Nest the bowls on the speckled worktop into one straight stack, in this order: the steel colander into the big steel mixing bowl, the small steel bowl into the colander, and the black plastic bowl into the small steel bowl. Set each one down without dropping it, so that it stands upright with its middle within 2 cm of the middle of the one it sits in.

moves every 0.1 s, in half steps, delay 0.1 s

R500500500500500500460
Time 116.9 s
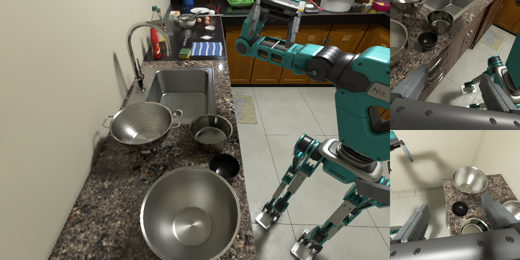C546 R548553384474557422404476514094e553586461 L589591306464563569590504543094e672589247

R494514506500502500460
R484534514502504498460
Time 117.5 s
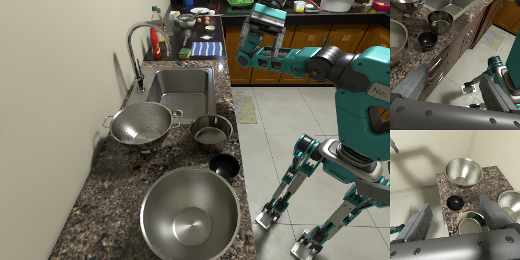C546 R541567390469558425405477522082e556599462 L589591306464563569590504543094e672589247

R451580531498532492460e546580497
R451572529496534492463
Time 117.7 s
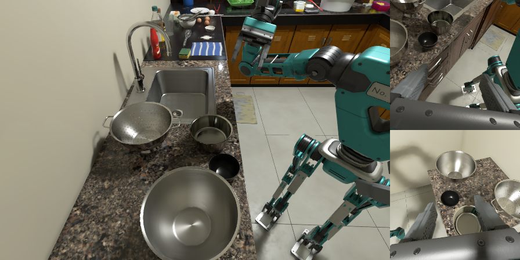C546 R535576393463559428407480532064e560610461 L589591306464563569590504543094e672589247

R453562527494534492500
R457554523492534492500
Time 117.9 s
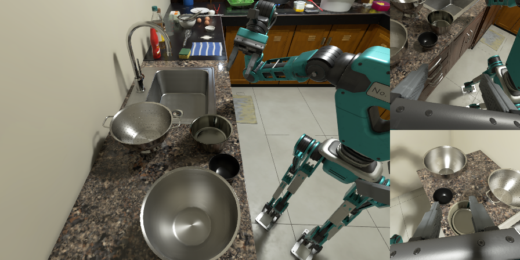C546 R530584396455559433412484544046e566618460 L589591306464563569590504543094e672589247

R459548521490534490500
R462544519490534490500
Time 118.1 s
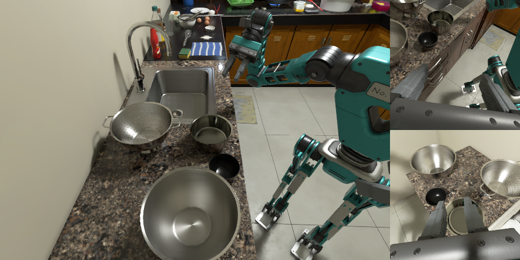C546 R525590399449558437418489556032e570623459 L589591306464563569590504543094e672589247

R464540517490532490500
R464536515490532490500
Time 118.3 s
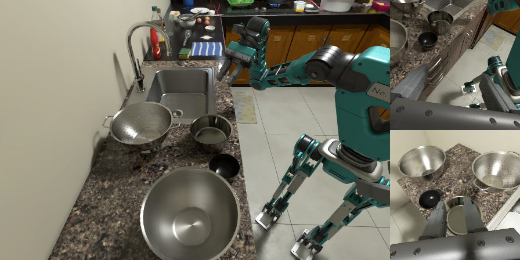C546 R521595401443558441425494566032e574627458 L589591306464563569590504543094e672589247

R464534515490532490500
R466532515490532490500
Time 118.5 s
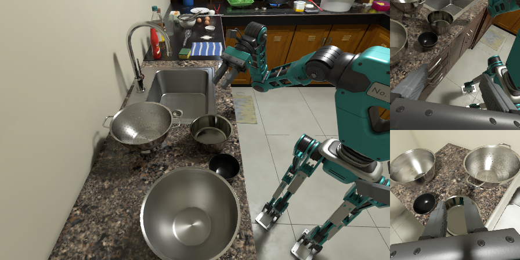C546 R517599403439558446434500575032e577630458 L589591306464563569590504543094e672589247

R466530515488532490500
R466528513488532490500
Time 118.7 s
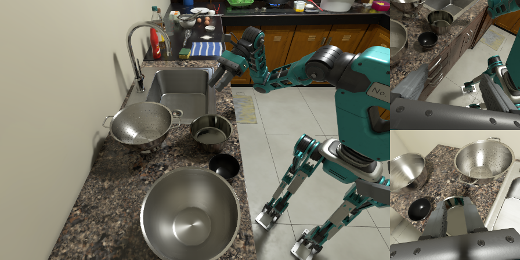C546 R513602404435559452444506582032e579631457 L589591306464563569590504543094e672589247

R468528513488532490500
R468526513488532490500
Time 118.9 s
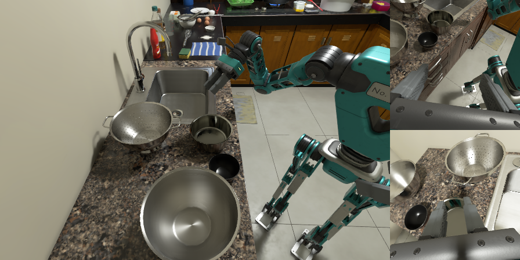C546 R508606406431560459458513590032e580633457 L589591306464563569590504543094e672589247

R466524511488532490500
R466522509488532488500
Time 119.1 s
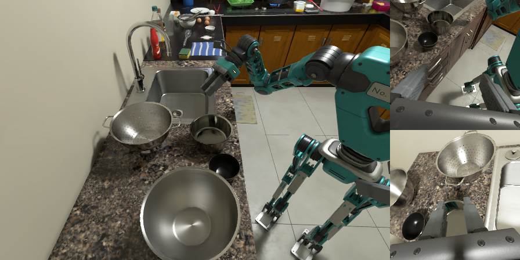C546 R505609407429561464470519593032e580633456 L589591306464563569590504543094e672589247

R466522511488532488500
R466522511488532488500
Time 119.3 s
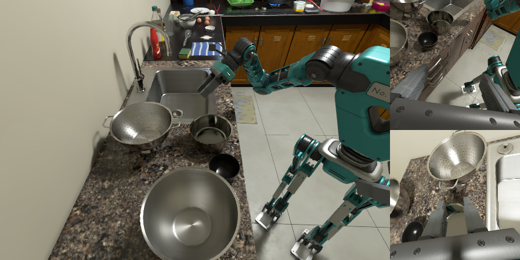C546 R502611408428562469479523595032e579633456 L589591306464563569590504543094e672589247

R466520509488532488500
R468518509488530488500
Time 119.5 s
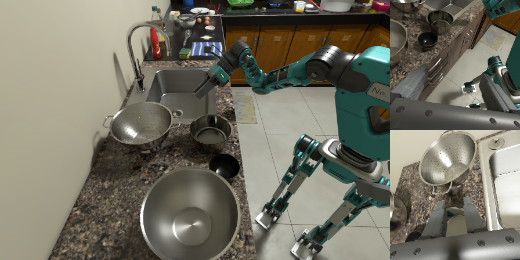C546 R498613409428564475492529596032e577632455 L589591306464563569590504543094e672589247

R466516509488530488500
R464516507488532488500e472482499
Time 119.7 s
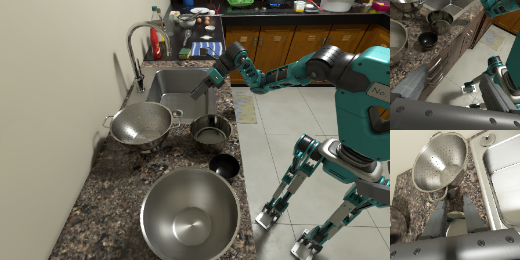C546 R494615410428567480505533594032e574631455 L589591306464563569590504543094e672589247

R464514507488532488500
R464514507488530488500
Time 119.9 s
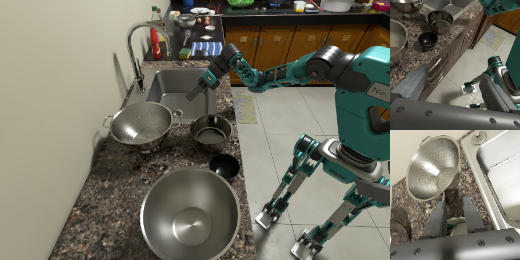C546 R490617411430570486518537591032e571629454 L589591306464563569590504543094e672589247

R462514505488530488500
R462512503488530488500
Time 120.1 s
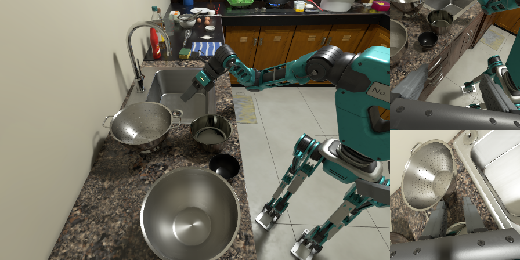C546 R485619412432573492534540585032e565626453 L589591306464563569590504543094e672589247

R460508503488530488500e460468495
R458508503488530488500e462454503
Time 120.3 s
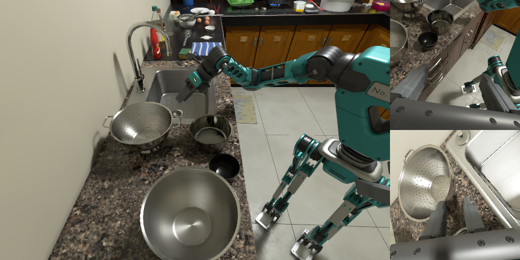C546 R481620412435576496542541580032e563625452 L589591306464563569590504543094e672589247

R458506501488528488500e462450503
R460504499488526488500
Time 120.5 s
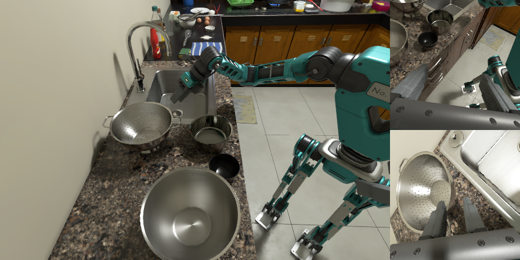C546 R475621413439579500556543571032e556617453 L589591306464563569590504543094e672589247

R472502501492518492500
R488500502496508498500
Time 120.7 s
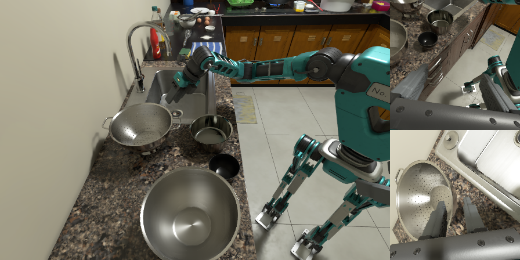C546 R472621413442581502562543566032e554615452 L589591306464563569590504543094e672589247

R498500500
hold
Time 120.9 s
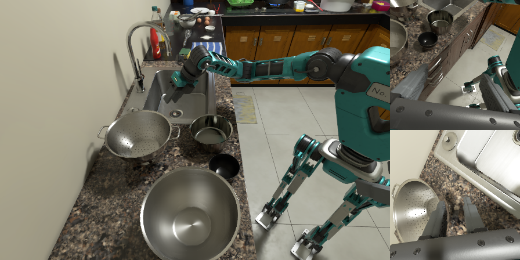C546 R472621413442582502563543564032e553614451 L589591306464563569590504543094e672589247

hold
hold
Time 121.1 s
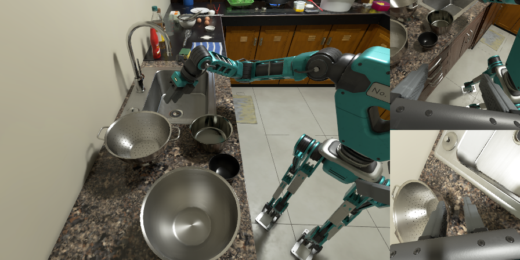C546 R472621413442581502563543564032e553614451 L589591306464563569590504543094e672589247

R498500498500498500500
R486502484500488500500
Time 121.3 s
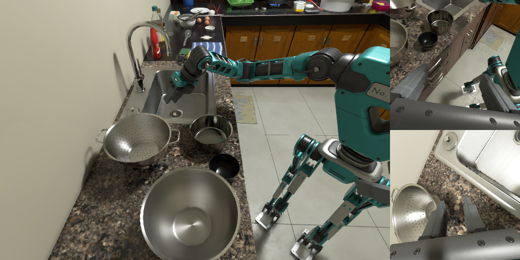C546 R472621413442581502563543564032e553614451 L589591306464563569590504543094e672589247

R473502471500476500500
R469502465500468500500
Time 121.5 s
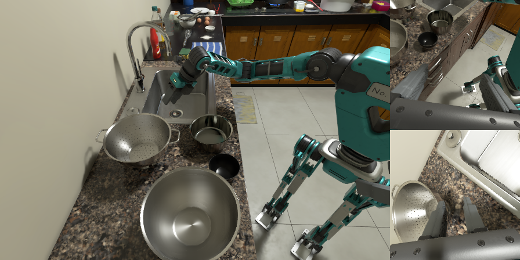C546 R469621410442581499559543568032e552613451 L589591306464563569590504543094e672589247

R469506465500466500500
R465512465500466500500
